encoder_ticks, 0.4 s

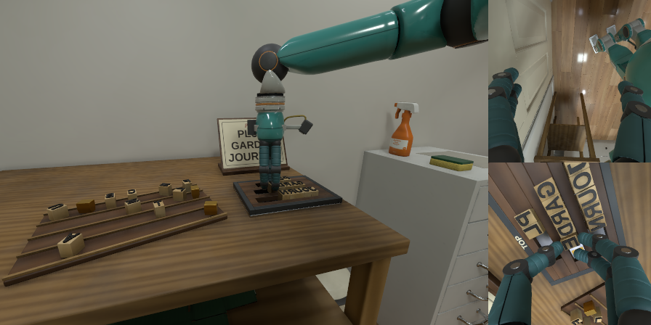R joints 59 92 -47 107 92 -81 -96, 425 -412 37, -4 1 -100, -61 79 3, 15, tips 0 -17 146, 12 18 147, -12 13 145. L joints -42 95 105 140 -47 109 -64, 193 339 275, 1 0 -100, -50 -87 -1, 126, tips 0 75 145, 12 -74 147, -12 -74 147. Torso joints 435. Base. Head -46 16. Camera 168 -67 199, 67 -69 -27, -72 -70 0
2714,3092,1510,3266,3100,1129,954,15,0,-17,146,12,18,147,-12,13,145,1568,3130,3245,3636,1512,3284,1321,126,0,75,145,12,-74,147,-12,-74,147,435,0,0,2048,1527,2228

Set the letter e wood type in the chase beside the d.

2743,3092,1525,3270,3118,1090,980,25,0,-22,146,12,22,147,-12,19,146,1568,3130,3245,3636,1511,3284,1320,126,0,75,145,12,-74,147,-12,-74,147,435,0,0,2048,1527,2228
